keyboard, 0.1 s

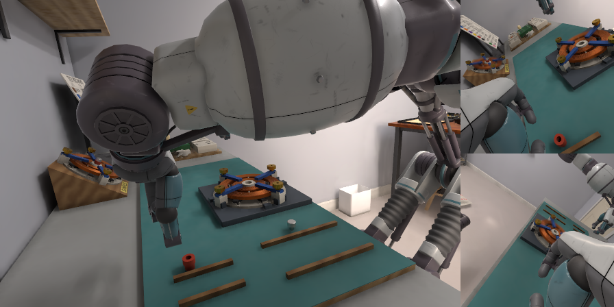R -44 189 982, 1 100 0, 33 0 -94, 17, tips 24 32 133, 25 84 135, 9 54 92. L -121 223 382, 1 100 0, 34 0 -94, 17, tips 25 -32 134, 25 -85 136, 9 -54 92. Base. Camera 313, -2 25 97, 100 9 0

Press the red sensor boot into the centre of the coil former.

R> x1 L> x1
